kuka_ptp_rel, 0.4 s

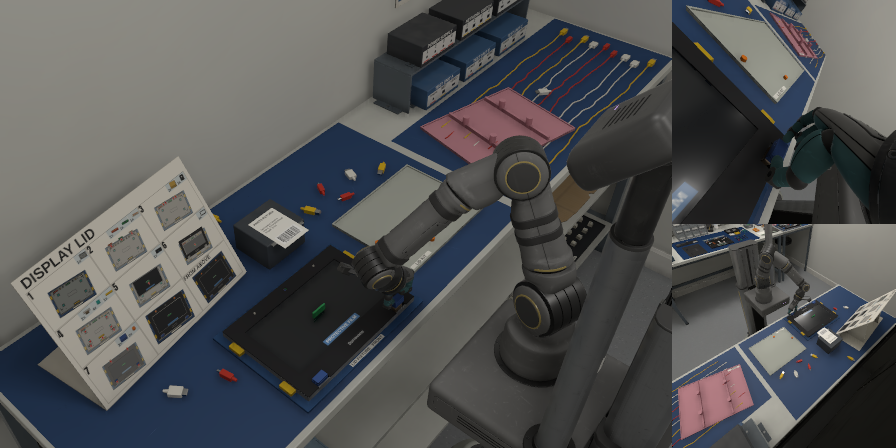R joints 19 20 54 127 -47 75 154, 342 62 43, 0 0 -100, -1 -100 0, 14, tips 14 21 91, 14 56 92, 5 38 53. Torso joints 537. Base. Camera -203 887 1169, 48 -55 -68, -76 -65 0

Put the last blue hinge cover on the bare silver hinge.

PTP_REL {A1 -0.66, A2 0.97, A3 -0.59, A4 0.39, A5 -0.81, A6 -0.48, A7 1.16}
GRIP(0.0)
